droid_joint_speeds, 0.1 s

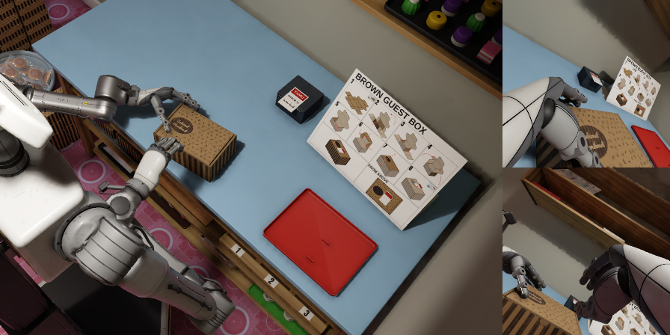R joints 18 29 -82 132 -66 -83 77, 415 -22 1000, 78 15 -61, 60 11 79, 29, tips 15 28 134, 24 73 136, 7 72 135, -12 73 131. L joints 15 46 -47 115 26 -16 97, 563 87 914, 3 -94 -34, -100 -5 5, 104, tips 9 10 133, 25 -111 135, 6 -113 135, -11 -113 132. Torso joints 771. Base. Camera -54 -621 2213, 42 29 -86, 67 -74 8

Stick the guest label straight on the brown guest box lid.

[0.00, 0.00, 0.00, 0.00, 0.00, 0.00, 0.00, 0.53, -0.021, -0.135, 0.002, -0.030, 0.107, -0.007, 0.000, -0.093, -0.182, -0.010, -0.140, -0.150, 0.00, 0.00, 0.00, 0.00, 0.00, 0.00, 0.00, 0.00, 0.000, 0.000, 0.000, 0.000, 0.000, 0.000, 0.000, 0.000, 0.000, 0.000, 0.000, 0.000, 0.000, 0.000, 0.000, 0.00]
